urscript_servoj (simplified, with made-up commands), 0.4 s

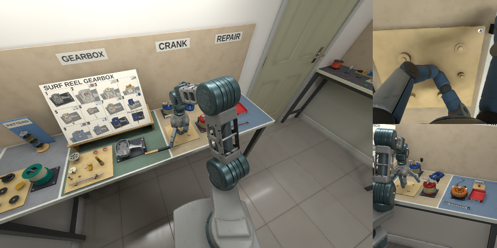R joints 5 -29 18 111 0 51 -35, 556 131 31, 0 0 -100, 52 86 0, 0, tips 0 -5 157, 112 0 148, 0 9 158, -113 0 147. Torso joints 544. Camera 20 154 667, 68 -8 -72, -11 -99 0
servoj([0.0947, -0.5125, 0.3172, 1.9291, -0.0009, 0.8957, -0.6073])
rq_move(255)
set_thumb([0.000, -0.005, 0.157])
set_index([0.112, 0.000, 0.148])
set_middle([0.000, 0.009, 0.158])
set_ring([-0.113, 0.000, 0.147])
set_torso([0.544])

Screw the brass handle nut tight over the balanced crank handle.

servoj([0.0923, -0.5095, 0.2912, 1.9128, -0.0008, 0.9375, -0.6080])
set_thumb([0.000, 0.009, 0.148])
set_index([0.101, 0.000, 0.154])
set_middle([0.000, -0.014, 0.142])
set_ring([-0.101, 0.000, 0.154])
